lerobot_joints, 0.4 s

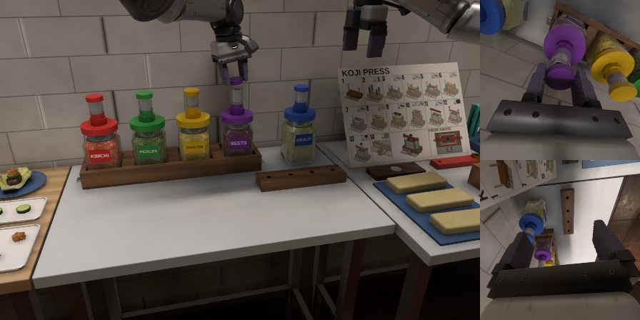R joints -27 -1 -38 137 -19 -115 -53, 160 -61 350, -1 1 -100, -98 17 1, 94. L joints 24 46 -62 111 47 -75 51, 354 200 264, -1 -14 -99, 9 99 -14, 42. Torso joints 699. Base. Camera -560 677 515, 79 -43 -44, -47 -88 0
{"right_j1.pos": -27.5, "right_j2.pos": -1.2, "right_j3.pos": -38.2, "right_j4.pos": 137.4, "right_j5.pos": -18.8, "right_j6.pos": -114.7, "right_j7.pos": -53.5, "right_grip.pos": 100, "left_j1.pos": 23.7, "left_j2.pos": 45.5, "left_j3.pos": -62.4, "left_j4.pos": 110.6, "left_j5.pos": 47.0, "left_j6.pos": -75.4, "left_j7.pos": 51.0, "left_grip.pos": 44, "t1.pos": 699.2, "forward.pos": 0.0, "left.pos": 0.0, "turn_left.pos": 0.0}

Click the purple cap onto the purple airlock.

{"right_j1.pos": -27.5, "right_j2.pos": -1.2, "right_j3.pos": -38.2, "right_j4.pos": 137.5, "right_j5.pos": -18.8, "right_j6.pos": -114.7, "right_j7.pos": -53.5, "right_grip.pos": 100, "left_j1.pos": 22.7, "left_j2.pos": 44.7, "left_j3.pos": -62.5, "left_j4.pos": 108.2, "left_j5.pos": 46.9, "left_j6.pos": -72.6, "left_j7.pos": 49.5, "left_grip.pos": 35, "t1.pos": 699.2, "forward.pos": 0.0, "left.pos": -0.1, "turn_left.pos": 0.0}
